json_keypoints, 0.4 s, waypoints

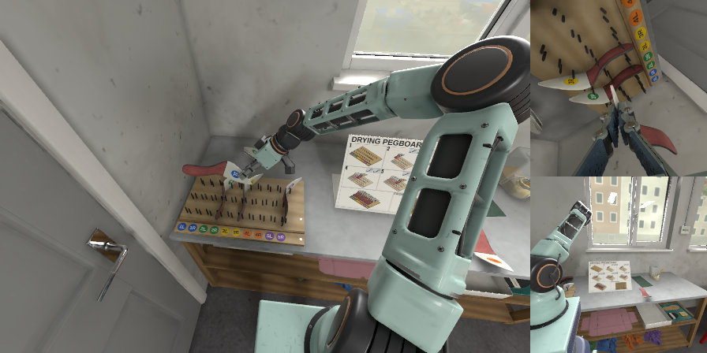R 494 268 198, 2 62 -78, -95 26 18, 3. Base. Head 6 49. Camera -3 143 763, 66 7 -75, 10 -99 0
{"arm": {"points": [491.8, 193.0, 292.1, 505.1, 264.8, 196.2, 483.4, 270.8, 200.4]}, "base": [0.0, 0.0, 0.000], "head": [0.101, 0.852]}

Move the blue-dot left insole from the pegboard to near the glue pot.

{"arm": {"points": [441.3, 96.2, 289.2, 457.4, 180.0, 204.2, 443.9, 190.6, 214.5]}, "base": [0.0, 0.1, 0.000], "head": [0.098, 0.850]}
